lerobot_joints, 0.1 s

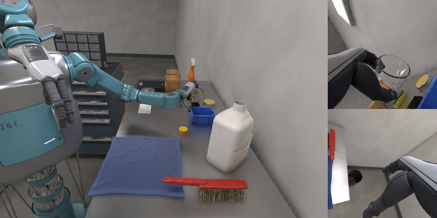R joints 126 7 -79 99 -95 101 -89, 408 41 1255, 0 0 -100, 100 0 0, 96, tips 15 -12 123, 21 106 124, 4 106 125. L joints -10 48 28 96 -42 -86 74, 264 778 1043, -22 79 -57, 1 -58 -81, 62, tips 15 -7 124, 21 -84 125, 4 -83 125. Torso joints 340. Camera 827 -55 1456, -61 64 -47, 71 70 3
{"right_j1.pos": 126.2, "right_j2.pos": 6.8, "right_j3.pos": -79.3, "right_j4.pos": 99.1, "right_j5.pos": -95.0, "right_j6.pos": 100.8, "right_j7.pos": -88.8, "right_grip.pos": 100, "right_thumb_x.pos": 15.0, "right_thumb_y.pos": -12.0, "right_thumb_z.pos": 123.1, "right_index_x.pos": 21.2, "right_index_y.pos": 105.6, "right_index_z.pos": 124.3, "right_middle_x.pos": 4.0, "right_middle_y.pos": 106.3, "right_middle_z.pos": 125.3, "left_j1.pos": -10.0, "left_j2.pos": 47.6, "left_j3.pos": 27.6, "left_j4.pos": 95.8, "left_j5.pos": -41.6, "left_j6.pos": -86.3, "left_j7.pos": 74.4, "left_grip.pos": 64, "left_thumb_x.pos": 15.3, "left_thumb_y.pos": -6.6, "left_thumb_z.pos": 124.3, "left_index_x.pos": 21.0, "left_index_y.pos": -84.3, "left_index_z.pos": 125.4, "left_middle_x.pos": 3.7, "left_middle_y.pos": -82.7, "left_middle_z.pos": 125.3, "t1.pos": 339.7}

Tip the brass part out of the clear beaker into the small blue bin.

{"right_j1.pos": 126.2, "right_j2.pos": 6.9, "right_j3.pos": -79.3, "right_j4.pos": 99.2, "right_j5.pos": -95.0, "right_j6.pos": 100.8, "right_j7.pos": -88.8, "right_grip.pos": 100, "right_thumb_x.pos": 15.0, "right_thumb_y.pos": -12.0, "right_thumb_z.pos": 123.1, "right_index_x.pos": 21.2, "right_index_y.pos": 105.6, "right_index_z.pos": 124.3, "right_middle_x.pos": 4.0, "right_middle_y.pos": 106.3, "right_middle_z.pos": 125.3, "left_j1.pos": -11.7, "left_j2.pos": 49.2, "left_j3.pos": 26.3, "left_j4.pos": 95.5, "left_j5.pos": -41.3, "left_j6.pos": -85.1, "left_j7.pos": 70.5, "left_grip.pos": 49, "left_thumb_x.pos": 16.1, "left_thumb_y.pos": -23.5, "left_thumb_z.pos": 123.3, "left_index_x.pos": 21.2, "left_index_y.pos": -73.2, "left_index_z.pos": 125.2, "left_middle_x.pos": 4.0, "left_middle_y.pos": -78.0, "left_middle_z.pos": 124.8, "t1.pos": 339.7}
